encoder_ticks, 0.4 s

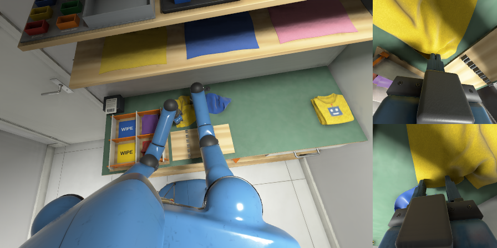R joints -3 38 63 0 -101 -134, 652 -182 17, 0 0 -100, 67 74 0, 50. L joints -27 33 75 0 -108 -31, 560 -32 33, 0 0 -100, -85 -53 0, 2. Torso joints 593. Base. Camera 111 -157 1044, 39 6 -92, -10 -99 -11
2009,2484,2761,2047,897,518,50,1737,2421,2906,2048,815,1697,2,593,0,0,2048

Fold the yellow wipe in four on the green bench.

2010,2484,2754,2047,905,518,50,1737,2421,2906,2048,815,1697,0,593,0,0,2048
